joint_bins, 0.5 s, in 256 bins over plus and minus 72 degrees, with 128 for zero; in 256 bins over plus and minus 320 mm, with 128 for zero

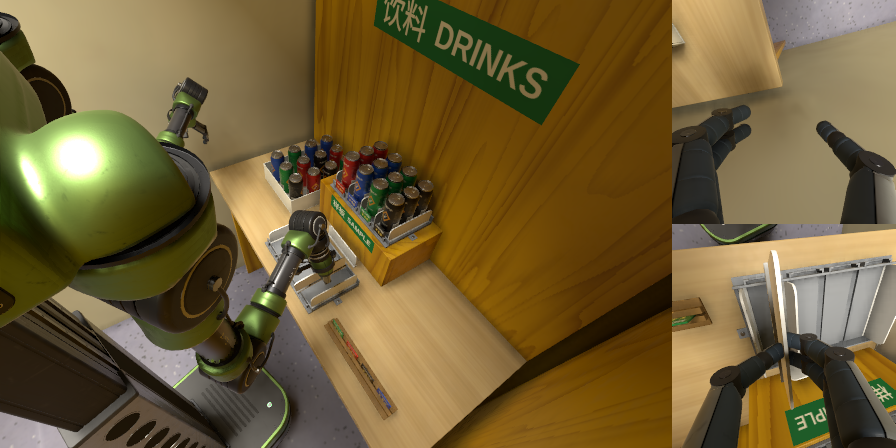R joints -18 -3 107 -27 -111 -58, 450 -130 141, 22 19 -96, 29 92 25, 0, tips 0 -7 144, 12 7 146, -12 7 146. L joints 34 26 78 -41 -103 -73, 515 601 212, 19 18 -97, -82 57 -5, 72, tips 0 45 146, 12 -44 146, -12 -44 147. Torso joints 813. Base. Camera 45 -471 1010, 52 38 -77, 65 -76 6

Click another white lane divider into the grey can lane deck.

118 154 93 131 128 135 0 128 128 128 128 128 128 128 128 128 128 128 129 128 128 128 147 128 128 128 128 128 128 128 128 128 128 128 128 128
